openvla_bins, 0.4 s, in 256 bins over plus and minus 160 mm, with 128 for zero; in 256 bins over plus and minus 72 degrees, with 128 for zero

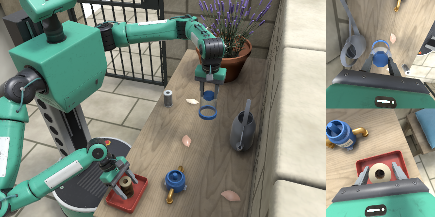R -131 311 1057, 52 78 34, -47 60 -65, 67. L 185 -57 1098, 6 74 67, -94 -19 30, 44. Camera 974, -5 -75 -66

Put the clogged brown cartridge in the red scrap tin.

127 122 123 128 127 127 158 128 128 128 128 128 128 80
